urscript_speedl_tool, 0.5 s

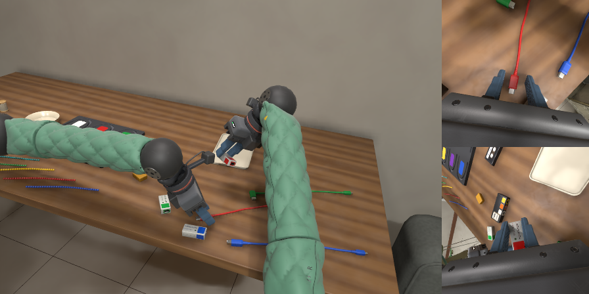R 36 455 728, -55 81 20, 80 44 42, 24. L -6 546 586, 48 87 15, 31 0 -95, 40. Camera 564, 3 51 86, 100 -5 0

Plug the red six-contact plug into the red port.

speedl(in_tool([0.000, 0.000, 0.000, 0.00, 0.00, 0.00]), a=5) # right
rq_move(255) # right
speedl(in_tool([0.000, 0.000, 0.000, 0.00, 0.00, 0.00]), a=5) # left
rq_move(245) # left
